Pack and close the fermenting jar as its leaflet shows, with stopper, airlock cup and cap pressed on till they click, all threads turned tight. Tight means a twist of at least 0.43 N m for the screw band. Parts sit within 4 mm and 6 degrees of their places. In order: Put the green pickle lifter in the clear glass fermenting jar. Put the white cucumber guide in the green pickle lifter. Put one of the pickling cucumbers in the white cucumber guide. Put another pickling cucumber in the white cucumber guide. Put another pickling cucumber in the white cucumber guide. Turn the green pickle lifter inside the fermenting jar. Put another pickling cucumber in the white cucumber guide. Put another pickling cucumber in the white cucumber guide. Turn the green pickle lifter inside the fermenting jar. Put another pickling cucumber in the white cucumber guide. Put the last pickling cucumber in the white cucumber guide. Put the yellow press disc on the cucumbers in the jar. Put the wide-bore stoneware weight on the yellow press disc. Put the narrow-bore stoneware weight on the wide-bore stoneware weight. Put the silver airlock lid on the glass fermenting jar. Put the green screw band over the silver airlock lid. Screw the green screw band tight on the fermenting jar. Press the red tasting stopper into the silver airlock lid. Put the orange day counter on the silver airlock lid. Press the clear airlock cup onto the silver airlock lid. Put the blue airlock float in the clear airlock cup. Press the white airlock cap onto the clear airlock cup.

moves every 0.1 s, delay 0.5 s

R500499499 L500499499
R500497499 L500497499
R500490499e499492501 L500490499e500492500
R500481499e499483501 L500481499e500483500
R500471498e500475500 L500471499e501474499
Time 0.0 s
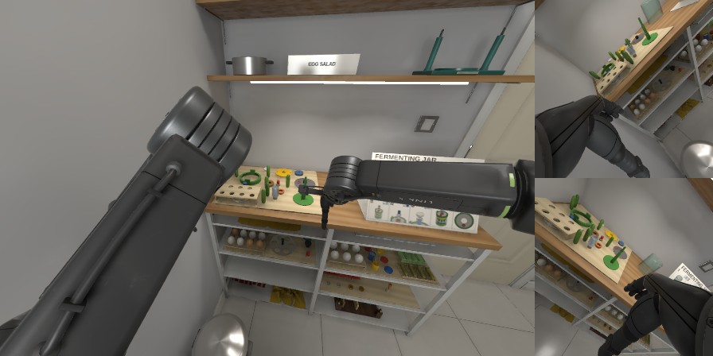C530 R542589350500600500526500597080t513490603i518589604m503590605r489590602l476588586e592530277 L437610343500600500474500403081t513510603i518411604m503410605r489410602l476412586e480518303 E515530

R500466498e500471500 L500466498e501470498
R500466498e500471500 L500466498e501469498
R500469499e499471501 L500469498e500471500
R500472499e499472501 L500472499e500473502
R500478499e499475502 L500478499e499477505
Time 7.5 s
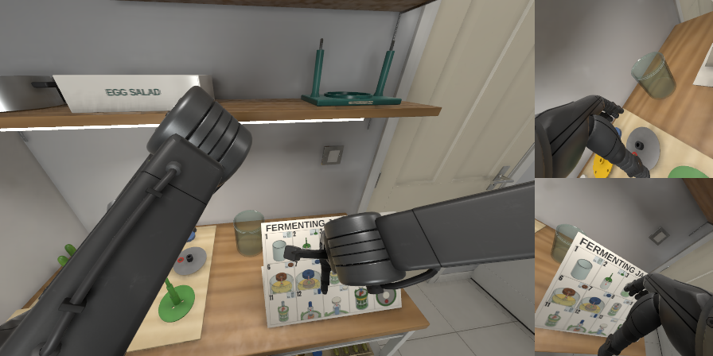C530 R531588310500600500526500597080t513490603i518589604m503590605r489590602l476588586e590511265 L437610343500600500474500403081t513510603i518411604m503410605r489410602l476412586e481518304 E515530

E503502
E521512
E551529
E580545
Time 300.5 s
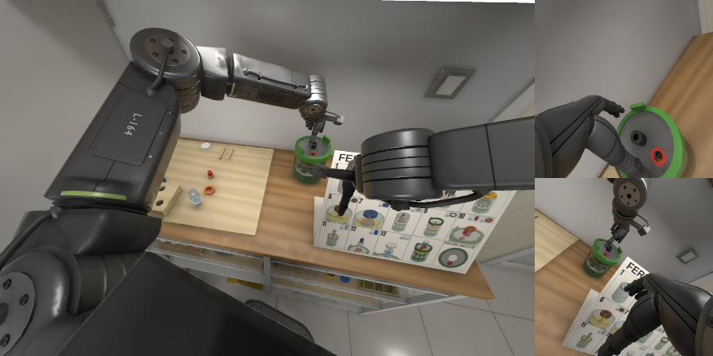C550 R543580307500600500540500591080t513490603i518589604m503590605r489590602l476588586e594503253 L540593375500600500453500412081t513508604i520413605m505412605r491466558l482467552e460529328 E524549

L428498495500515500500i500509500m500505500
L428501495499515500500i500504500m500503500
L429505495499516500500t500500499r500500499
L429509495499515500500t500494499i500503499m500505499l501500499
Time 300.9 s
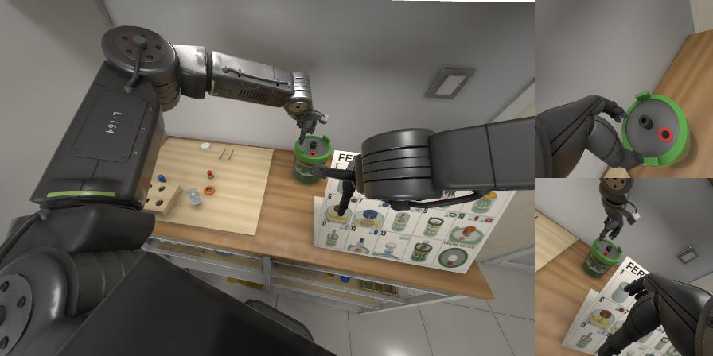C550 R543580307500600500540500591080t513490603i518589604m503590605r489590602l476588586e594503253 L528591374500600500445500416054t513492605i520425606m505427605r491466556l482467550e444527327 E524549

L429512495500515500500t500499500i500502500m500501500l501500500
L429515495500515501500
L430519495500515501500m500498500
L431522495500515501500
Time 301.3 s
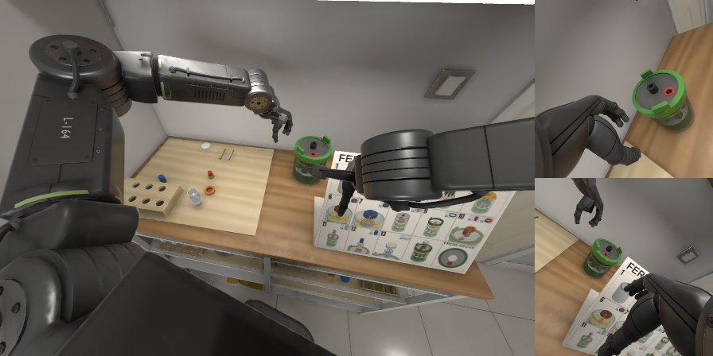C550 R543580307500600500540500591080t513490603i518589604m503590605r489590602l476588586e594503253 L506591373500600500433501426041t513487605i519434606m505434606r491466556l482467550e422532322 E524549

L433526496500514500500t500501500
L435529496500514500500
L436532496500513500500
L438534496500513501500
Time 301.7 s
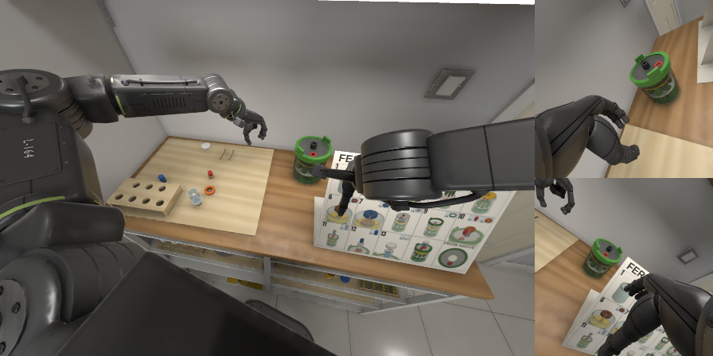C550 R543580307500600500540500591080t513490603i518589604m503590605r489590602l476588586e594503253 L487594372501600500423501436037t513485604i519435606m505436605r491466555l482467550e408539315 E524549

L442537495500512501500
L449539496500511501500
L464539497500508501500
L478535498
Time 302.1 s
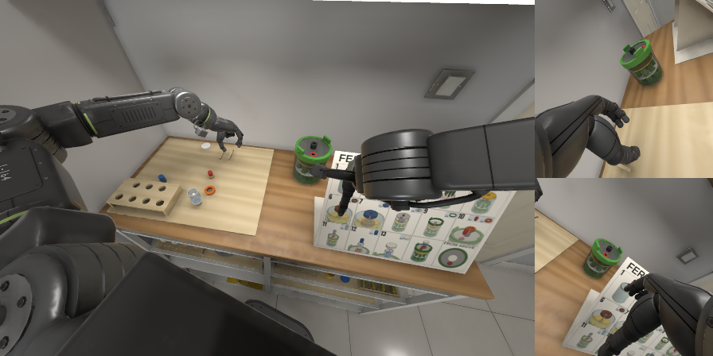C550 R543580307500600500540500591080t513490603i518589604m503590605r489590602l476588586e594503253 L464603371501600500414501450039t512486604i519435606m505435605r491466555l482467550e395549304 E524549

L490524498
hold
hold
hold
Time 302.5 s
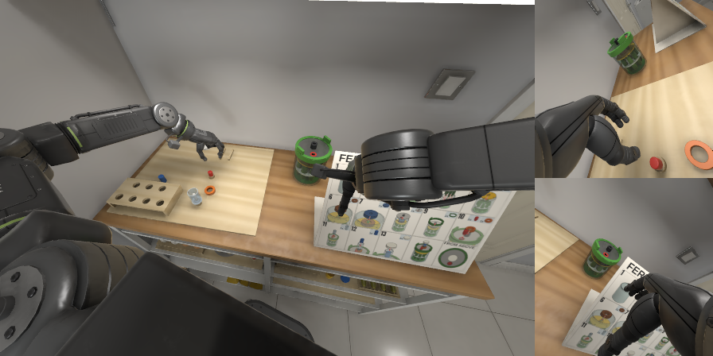C550 R543580307500600500540500591080t513490603i518589604m503590605r489590602l476588586e594503253 L449613370501600500408501460039t512487604i519435606m505435605r491466555l482467550e392552300 E524549

hold
hold
hold
hold
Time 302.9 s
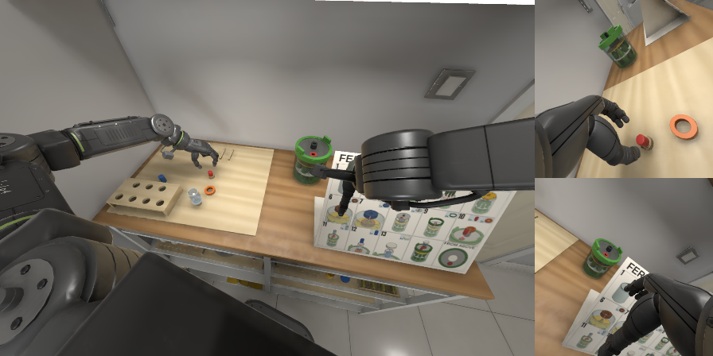C550 R543580307500600500540500591080t513490603i518589604m503590605r489590602l476588586e594503253 L443622370500600500407500464039t512487604i519435606m505435605r491466555l482467550e392554300 E524549

L502499499
hold
L502499498
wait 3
L501510499t500497500i500504499m500502500
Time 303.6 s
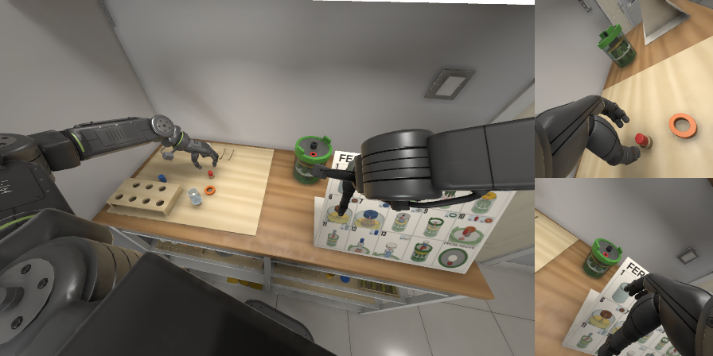C550 R543580307500600500540500591080t513490603i518589604m503590605r489590602l476588586e594503253 L443622370500600500407500464039t512487604i519435606m505435605r491466555l482467550e392554300 E524549

L501520499t500492500i500509499m500508500
L500529498t500488500i500512500m500512500
L500529498t500489500i500511500m500512500
L500521498t500499500i500499500m500501500
L500512498t501493498i500503499m500503499r500500499l500500499
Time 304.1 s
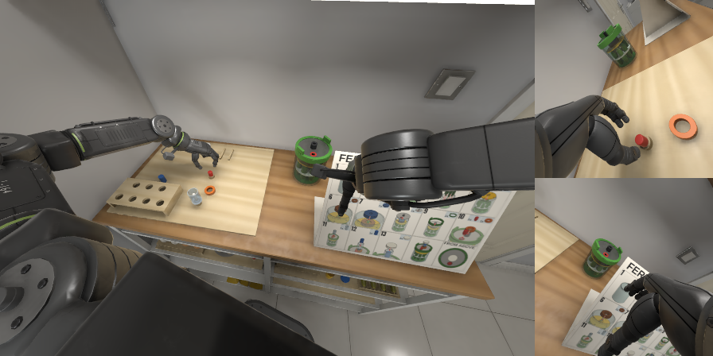C550 R543580307500600500540500591080t513490603i518589604m503590605r489590602l476588586e594503253 L443622370500600500407500464039t512487604i519435606m505435605r491466555l482467550e392554300 E524549

Lt500498500i500502500m500503500r501500500
Lt500497500l500501500
Lt500501500i500499500m500499500
Lt501493498i500501499m500501499r500500499l500500499
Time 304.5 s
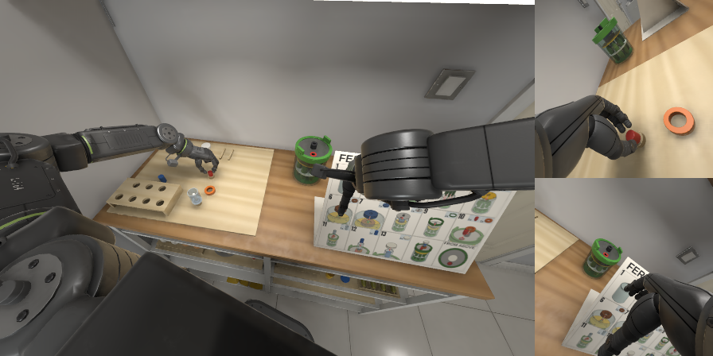C550 R543580307500600500540500591080t513490603i518589604m503590605r489590602l476588586e594503253 L443631370500600500407500464016t512475604i520448605m505447605r491466555l482467550e394555302 E524549

Lt501486495i499504498m500504497r499500497l500500498
L501499499t502484495i499507498m500507497l501500498
Lt501487496l501500498
Lt501487495i499508497m500508497r500500498l501499498
Li499509497r500500498
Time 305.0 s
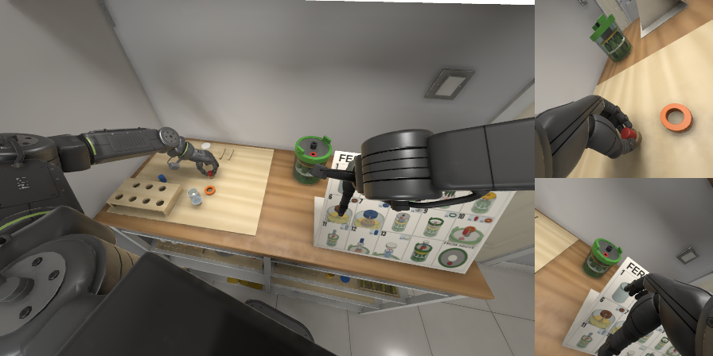C550 R543580307500600500540500591080t513490603i518589604m503590605r489590602l476588586e594503253 L443633370500600500407500464014t513475604i520448605m505447605r492466555l482468550e394556303 E524549

Lr500500498l500500498
Lt501486495i499508498r500500498l500500498
hold
Li498507498r500499498l500499498
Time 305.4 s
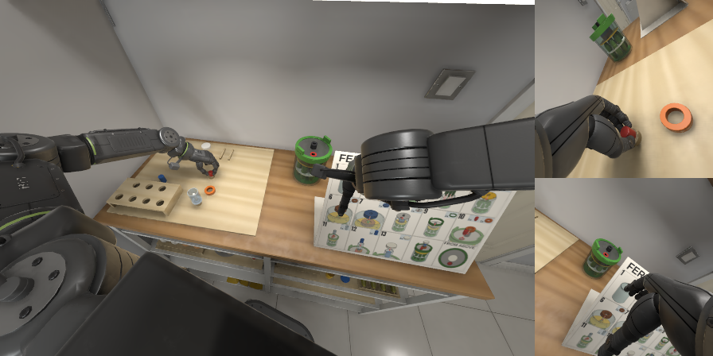C550 R543580307500600500540500591080t513490603i518589604m503590605r489590602l476588586e594503253 L443633370500600500407500464011t513471603i520448605m505448605r492467553l483467548e394556303 E524549

hold
hold
L500486499
L502472499r500499499l500499499
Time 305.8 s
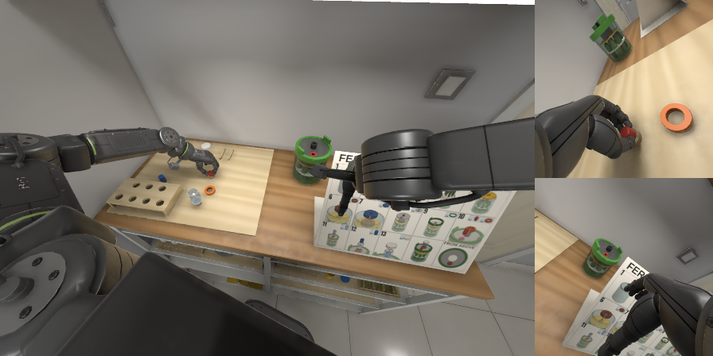C550 R543580307500600500540500591080t513490603i518589604m503590605r489590602l476588586e594503253 L443633370500600500407500464010t513472603i520449605m505448604r492467550l482467545e394556303 E524549

L513457498
L526451497
L541451496
L554454496r500499499
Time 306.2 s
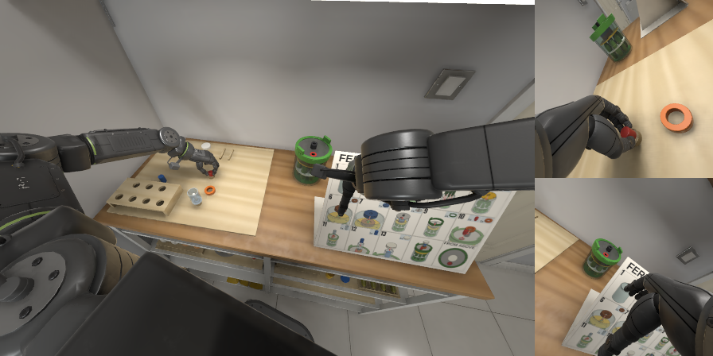C550 R543580307500600500540500591080t513490603i518589604m503590605r489590602l476588586e594503253 L443633370500600500407500464011t513472603i520449605m505448604r492466549l482466544e394556303 E524549

L562458496
L566461496e522482524
L569465495
L570468495
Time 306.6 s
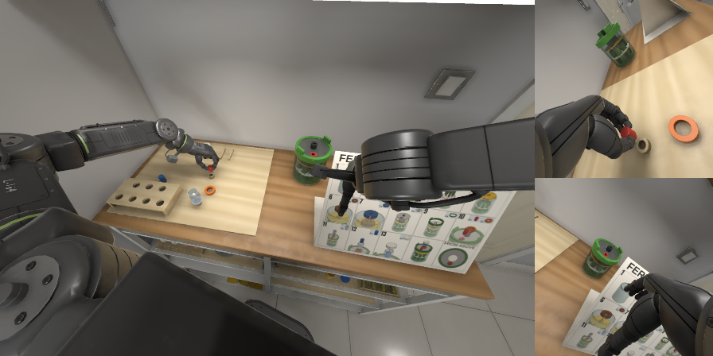C550 R543580307500600500540500591080t513490603i518589604m503590605r489590602l476588586e595503253 L446623370500600500407500464011t513472603i519449605m505448604r492465548l482465543e393554301 E524549

L572473494
L573476495
L574479495500501499500e545481531
L575480495e551478530
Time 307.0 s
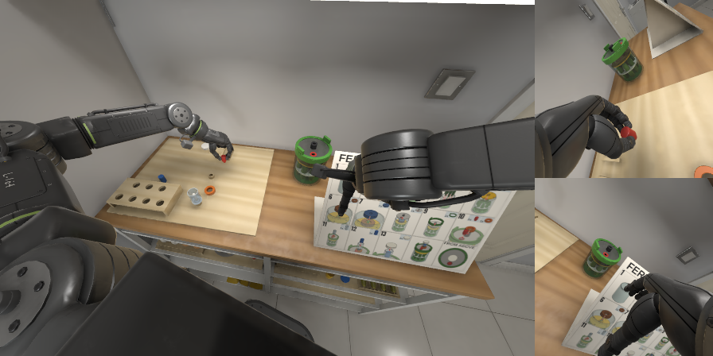C550 R543580307500600500540500591080t513490603i518589604m503590605r489590602l476588586e594503253 L466608369499600500407499464011t513472603i519449605m505448604r492464547l482465543e398549308 E524549

L575480494
L574479494
L574477494
L573475494
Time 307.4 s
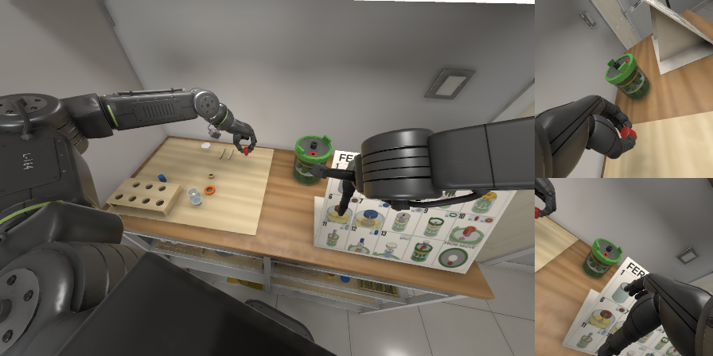C550 R543580307500600500540500591080t513490603i518589604m503590605r489590602l476588586e594503253 L487600368499600500407499464011t513472603i519449605m505448604r492464547l482465543e410543317 E524549

L572474495e562483513
L569476495e562486510
L556491495e552493507
L540508496e538503506
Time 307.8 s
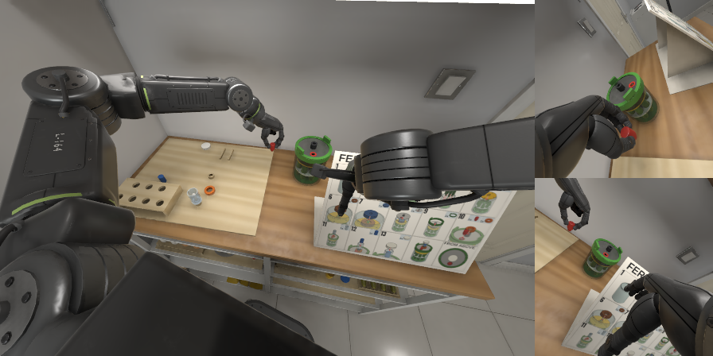C550 R543580307500600500540500591080t513490603i518589604m503590605r489590602l476588586e594503253 L507595367499600499407499464011t513472603i519449605m505448604r492464547l482465543e422538324 E524549

L522523497e523510505
L510528499e513512504
L503521499
L500512499
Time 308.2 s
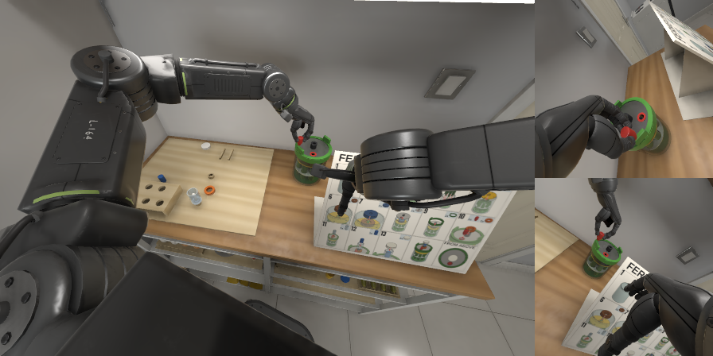C550 R543580307500600500540500591080t513490603i518589604m503590605r489590602l476588586e594503253 L529587366499600499407499464011t513472603i519449605m505448604r492464547l482465543e440533328 E524549

hold
hold
hold
hold
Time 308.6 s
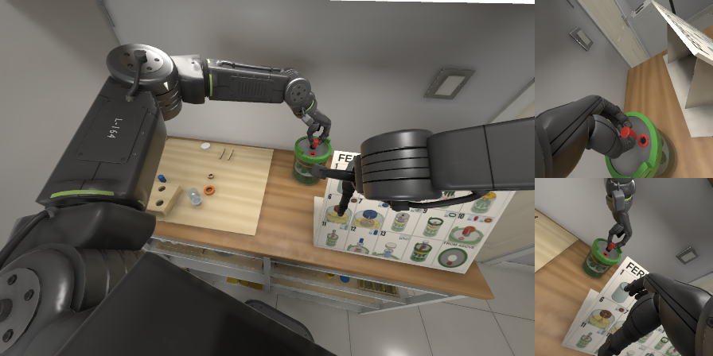C550 R543580307500600500540500591080t513490603i518589604m503590605r489590602l476588586e593503253 L539592366499600499407499464011t513472603i519449605m505448604r492464547l482465543e449534330 E524549

hold
hold
L499500499
hold
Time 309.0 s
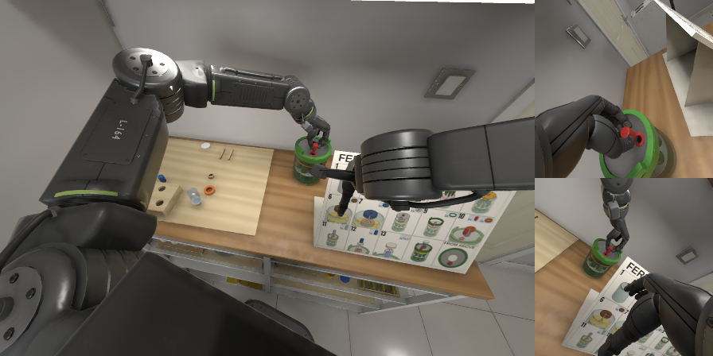C550 R543580307500600500540500591080t513490603i518589604m503590605r489590602l476588586e594503253 L539595366500600500407500464011t513472603i519449605m505448604r492464547l482465543e450535330 E524549

hold
L499502499499500499500
L499505499498500498500
L500508499
L500509499
L500507499
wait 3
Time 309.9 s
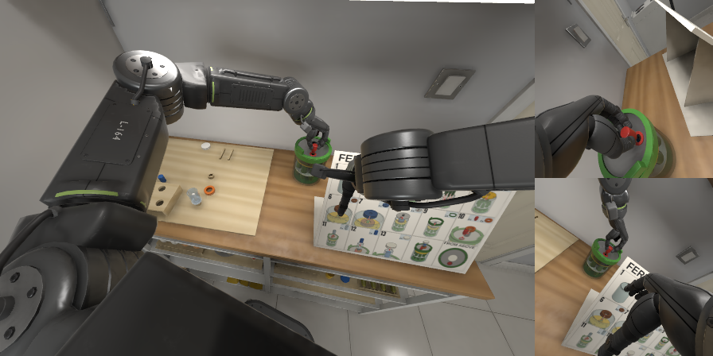C550 R543580307500600500540500591080t513490603i518589604m503590605r489590602l476588586e594503253 L539596366501600498407501464011t513472603i519449605m505448604r492464547l482465543e449536331 E524549

L500507499t501482493i499510496m499509496
L500515499t503469484i498516493m499516492r500500501l500500501
L500519499t505463477i497520490m499519489
L500518499t505463477r499500500
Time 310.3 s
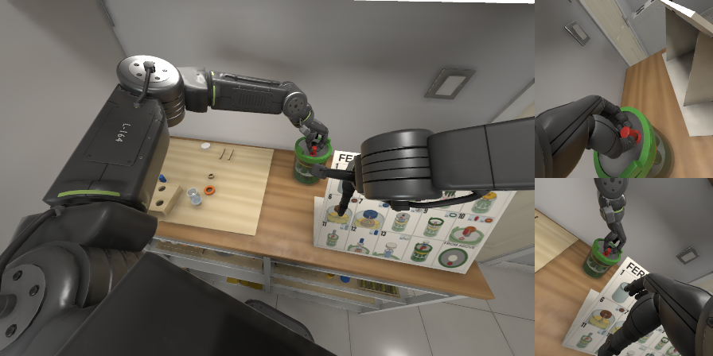C550 R543580307500600500540500591080t513490603i518589604m503590605r489590602l476588586e594503253 L539598366502600498407501464011t513472603i519449605m505448604r492464547l482465543e449537331 E524549

L499517498t506462477i496519491m498521489
L499515500499500501500t507463477i497520491l500500499
hold
hold
hold
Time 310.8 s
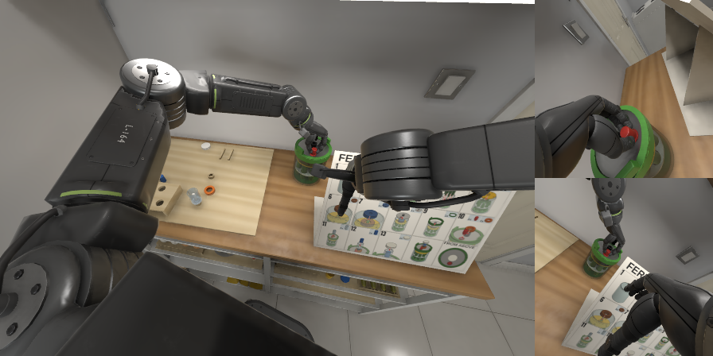C550 R543580307500600500540500591080t513490603i518589604m503590605r489590602l476588586e594503254 L540600366502600498407502464009t512471603i520450604m505448604r492464548l482465543e450539332 E524549

hold
L500508500
L500503500
L500498500
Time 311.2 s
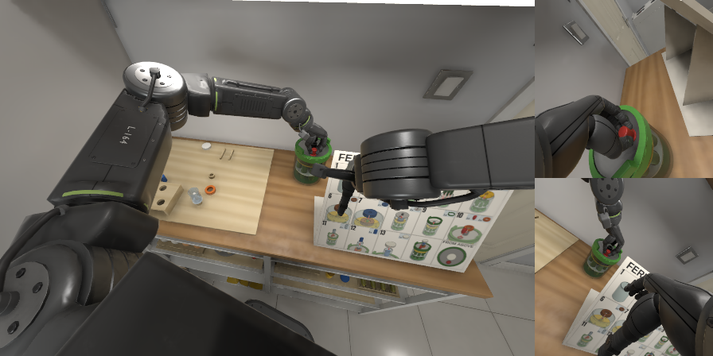C549 R543580308500600500540500591080t513490603i518589604m503590605r489590602l476588586e594504255 L540601367503600498407502464007t511470603i521451604m503448604r491464547l481465543e451540333 E524549

L500494500
L500493500
hold
hold
hold
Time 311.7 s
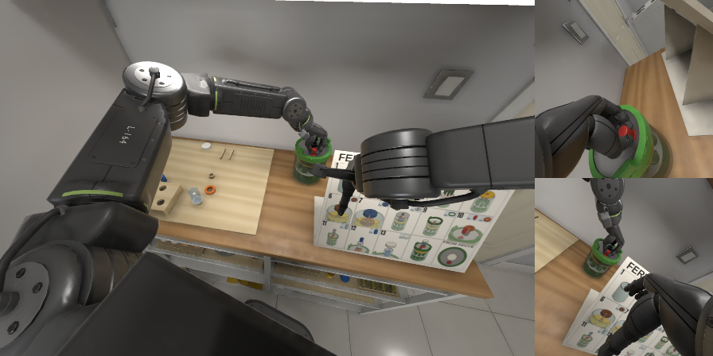C549 R543580308500600500540500591080t513490603i518589604m503590605r489590602l476588586e594503254 L540601367502600498407502464007t511469602i521451604m503448605r491464547l481465543e450540332 E524549

hold
L499497498t504472485i496515493m501517491
Lt501490496i498505498m501506497
L500490498t500501500i500499500m499500500
